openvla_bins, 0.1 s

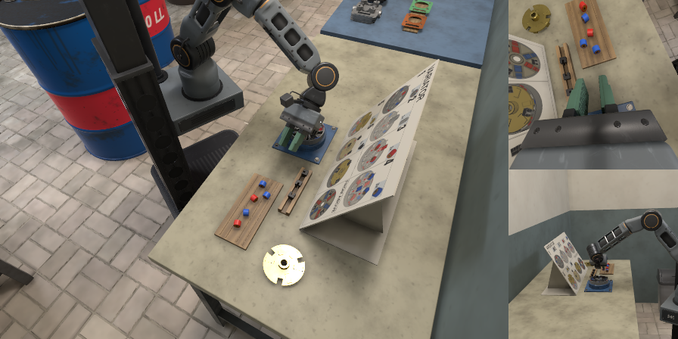R 92 -67 825, -43 89 17, -79 -46 40, 21. Base. Camera 706, -5 -61 -79

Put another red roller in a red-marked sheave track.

119 141 122 126 131 136 57 128 128 128
